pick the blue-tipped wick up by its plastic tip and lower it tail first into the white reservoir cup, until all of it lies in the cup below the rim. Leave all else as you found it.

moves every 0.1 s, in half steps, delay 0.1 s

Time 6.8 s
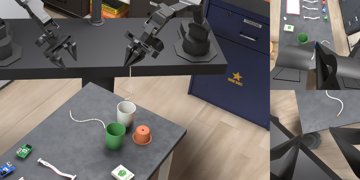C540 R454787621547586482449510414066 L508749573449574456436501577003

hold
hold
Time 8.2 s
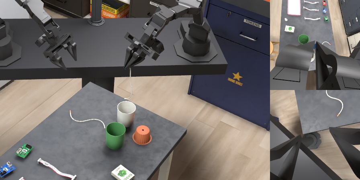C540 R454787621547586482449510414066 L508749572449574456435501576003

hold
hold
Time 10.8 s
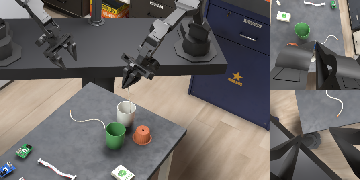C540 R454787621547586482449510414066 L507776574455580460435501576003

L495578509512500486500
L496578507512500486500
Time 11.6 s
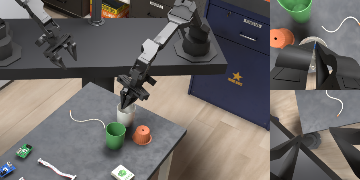C540 R454787621547586482449510414066 L509806577471592474436501577003

L493516496
L491504495
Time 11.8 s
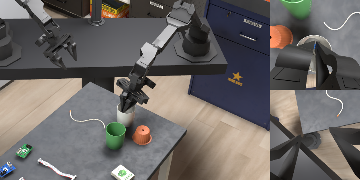C540 R454787621547586482449510414066 L510810577473593476435501576003

L491496495
L492490498
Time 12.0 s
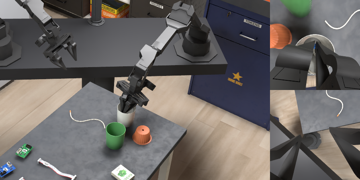C540 R454787621547586482449510414066 L509811577473593476435501576003

hold
hold
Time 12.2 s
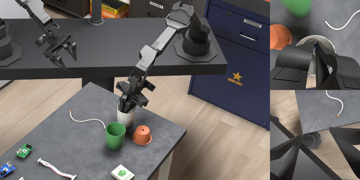C540 R454787621547586482449510414066 L509812577473593475435501576003

L491486500497500501510
L491486500497500501508
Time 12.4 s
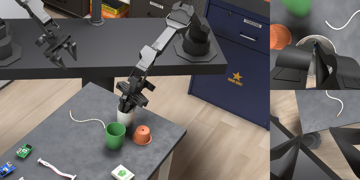C540 R454787621547586482449510414066 L509812577473593476435501576003

hold
L492482498
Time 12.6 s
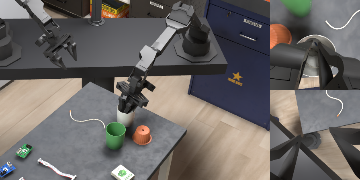C540 R454787621547586482449510414066 L509812577473593476435501576011

L492478498
L496462500
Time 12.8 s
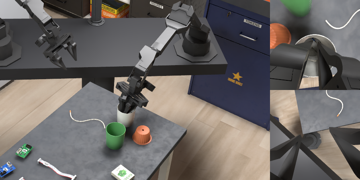C540 R454787621547586482449510414066 L509812577473593476435501576011

L497438501495500504500
L501404503490500510500
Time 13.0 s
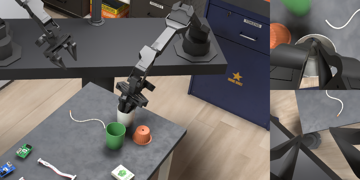C540 R454787621547586482449510414066 L509812577474593476435501576011

L506364506482500517521
L513340509474500527500
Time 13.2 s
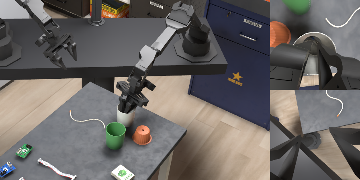C540 R454787621547586482449510414066 L510811578474594477435501576011

L524336510470500531526
L535344514468498535500
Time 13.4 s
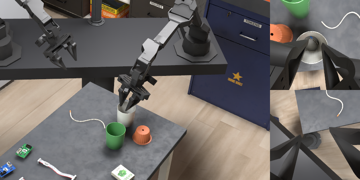C540 R454787621547586482449510414066 L510802580469591473436501577032

L542352518469498533500
L542370523474498527500
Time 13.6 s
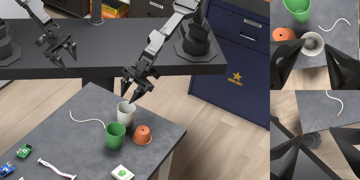C540 R454787621547586482449510414066 L513791582460585466436501577046

L536390522481498519500
L524420515486498513500
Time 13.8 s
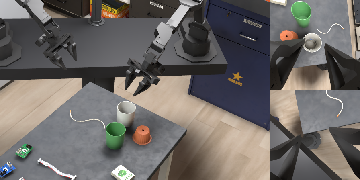C540 R454787621547586482449510414066 L516785583456581462436501577046

L514442508
hold
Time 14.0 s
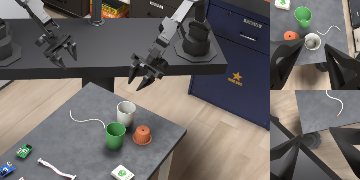C540 R454787621547586482449510414066 L518780585453579460436500577046

L505460498
hold
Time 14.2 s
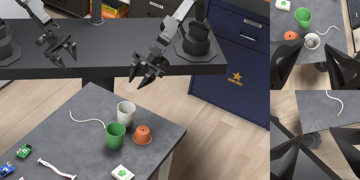C540 R454787621548586482449510414066 L518779585453579460436500577046

hold
hold
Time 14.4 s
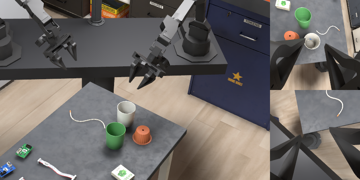C540 R454787621548586482449510414066 L518779585453579460436500577046

hold
hold
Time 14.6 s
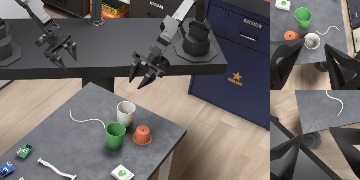C540 R454787621548586482449510414066 L518779585453579460436500577046

hold
hold
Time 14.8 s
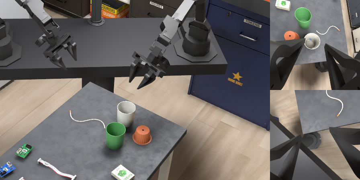C540 R454787621548586482449510414066 L518779585453579460436500577046

hold
hold
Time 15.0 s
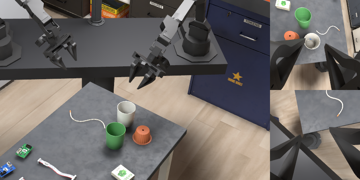C540 R454787621548586482449510414066 L518779585453579460436500577046

done
